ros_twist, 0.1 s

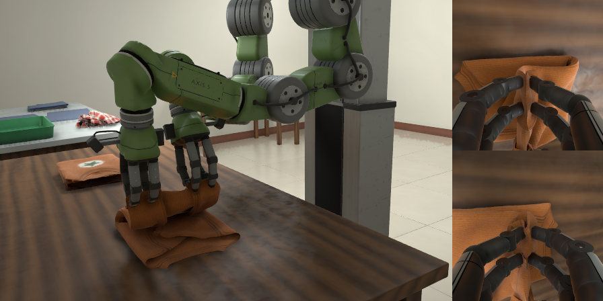R 371 186 884, -7 36 -93, -16 92 37, 2, tips 18 -8 146, 18 11 147, -18 5 147, -18 -12 146. L 501 205 883, 3 -18 -98, 12 -98 18, 3, tips 18 7 147, 18 -12 146, -18 -10 147, -18 10 147. Base. Camera 592 994 1156, -32 -92 -24, -94 34 -5

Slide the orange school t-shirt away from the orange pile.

right_twist: {linear: {x: -0.014, y: 0.042, z: -0.074}, angular: {x: 0.00, y: 0.00, z: 0.00}}
right_gripper: {position: 0.000}
right_thumb: {thumb_x: 0.000, thumb_y: 0.000, thumb_z: 0.000}
right_index: {index_x: 0.000, index_y: 0.000, index_z: 0.000}
right_middle: {middle_x: 0.000, middle_y: 0.000, middle_z: 0.000}
right_ring: {ring_x: 0.000, ring_y: 0.000, ring_z: 0.000}
left_twist: {linear: {x: -0.006, y: 0.036, z: -0.062}, angular: {x: 0.00, y: 0.00, z: 0.00}}
left_gripper: {position: 0.000}
left_thumb: {thumb_x: 0.000, thumb_y: 0.000, thumb_z: 0.000}
left_index: {index_x: 0.000, index_y: 0.000, index_z: 0.000}
left_middle: {middle_x: 0.000, middle_y: 0.000, middle_z: 0.000}
left_ring: {ring_x: 0.000, ring_y: 0.000, ring_z: 0.000}
cmd_vel: {linear: {x: 0.000, y: 0.000}, angular: {z: 0.00}}
